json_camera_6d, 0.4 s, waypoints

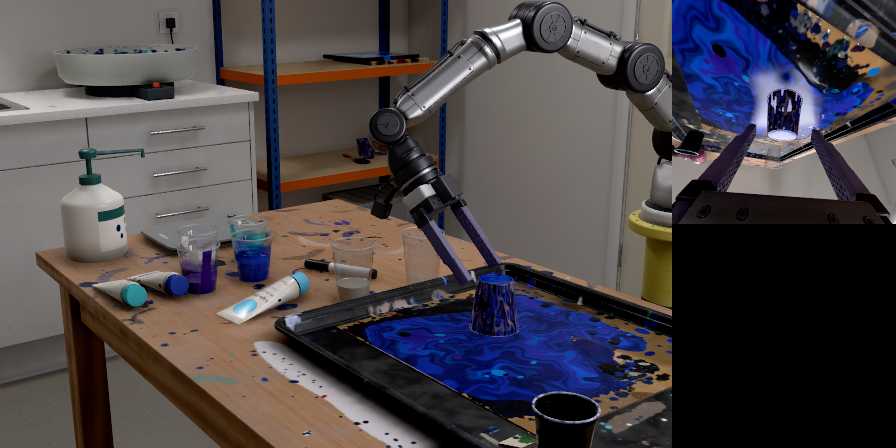R 202 61 1256, 53 83 -16, 59 -22 78, 80. Camera 1284, -2 -96 -26
{"arm": {"position": [0.202, 0.061, 1.256], "rotation": [-0.611, 0.511, 0.605, 0.586, -0.222, 0.779], "gripper": 0.080}}

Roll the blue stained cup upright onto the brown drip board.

{"arm": {"position": [0.225, 0.100, 1.247], "rotation": [-0.612, 0.510, 0.605, 0.586, -0.221, 0.780], "gripper": 0.074}}
